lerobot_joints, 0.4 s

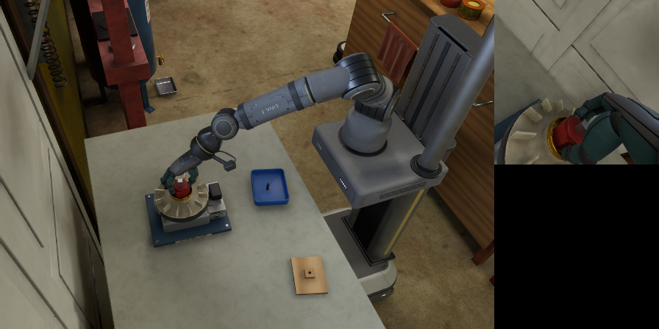R joints -36 41 -44 89 -120 -23 141, 635 48 127, 11 0 -99, 99 1 11, 35, tips 6 15 104, 18 61 105, 4 64 106. Torso joints 576. Base. Camera 747 732 1011, -26 -60 -76, -94 34 4
{"j1.pos": -36.2, "j2.pos": 40.7, "j3.pos": -44.1, "j4.pos": 89.4, "j5.pos": -120.5, "j6.pos": -23.1, "j7.pos": 141.2, "grip.pos": 43, "thumb_x.pos": 5.6, "thumb_y.pos": 15.2, "thumb_z.pos": 103.9, "index_x.pos": 18.3, "index_y.pos": 61.2, "index_z.pos": 105.1, "middle_x.pos": 3.7, "middle_y.pos": 64.0, "middle_z.pos": 105.7, "t1.pos": 576.5, "forward.pos": 0.0, "left.pos": 0.0, "turn_left.pos": 0.0}

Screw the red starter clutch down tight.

{"j1.pos": -50.8, "j2.pos": 51.6, "j3.pos": -62.5, "j4.pos": 88.4, "j5.pos": -124.4, "j6.pos": -26.3, "j7.pos": 169.2, "grip.pos": 50, "thumb_x.pos": 7.4, "thumb_y.pos": 12.2, "thumb_z.pos": 104.0, "index_x.pos": 17.0, "index_y.pos": 64.2, "index_z.pos": 105.3, "middle_x.pos": 3.3, "middle_y.pos": 64.6, "middle_z.pos": 105.5, "t1.pos": 577.2, "forward.pos": -0.1, "left.pos": 0.0, "turn_left.pos": 0.0}
